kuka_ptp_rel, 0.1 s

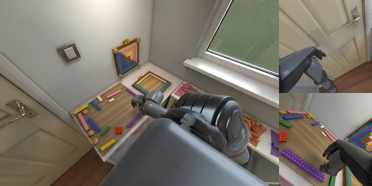R joints -41 24 -2 134 15 -53 8, 349 -340 71, 4 -1 -100, 100 0 4, 28, tips 17 24 124, 26 69 124, 6 69 124, -13 40 67. L joints 1 45 24 119 49 -90 5, 495 472 290, 0 0 -100, -100 0 0, 96, tips 17 13 122, 29 -106 123, 6 -107 125, -18 -107 121. Torso joints 744. Base. Head -50 51. Camera 99 -58 693, 40 -49 -78, -77 -64 0

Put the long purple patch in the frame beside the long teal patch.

R: PTP_REL {A1 -0.93, A2 -1.21, A3 -2.03, A4 0.48, A5 -2.47, A6 -0.27, A7 0.51}
R: GRIP(28.3)
L: PTP_REL {A1 0.05, A2 0.02, A3 -0.07, A4 0.00, A5 -0.04, A6 -0.01, A7 0.05}
